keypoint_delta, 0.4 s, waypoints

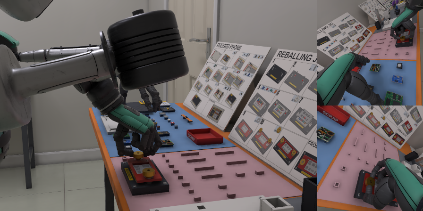R -47 304 824, -1 100 1, 100 1 3, 10, tips 17 29 106, 18 64 108, 7 45 63, -10 43 56, -22 42 51. L -66 245 1072, 7 96 -29, -79 23 57, 96, tips 15 12 123, 21 -106 124, 4 -106 125, -13 -107 122, -28 -104 102. Base. Camera 335, 0 21 98, 100 0 0

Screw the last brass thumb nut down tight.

R497500501517501512488501486t501505498i501493497m500499500r500500500l500500500 L500500500 B500500500
